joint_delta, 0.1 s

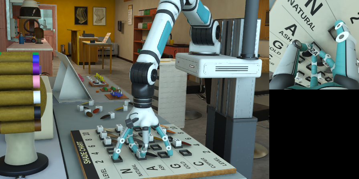R joints -50 59 80 0 41 139, 457 477 42, 0 0 -100, 2 -100 0, 27, tips 0 -21 144, 89 -29 146, 13 18 145, -12 17 145, -89 -29 145. Torso joints 834. Base. Camera 684 1478 433, -19 -96 -18, -98 19 2

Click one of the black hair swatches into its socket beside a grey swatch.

R500498503501499498486t500508496i500500500m496494497r505494497l500500500 B500500500
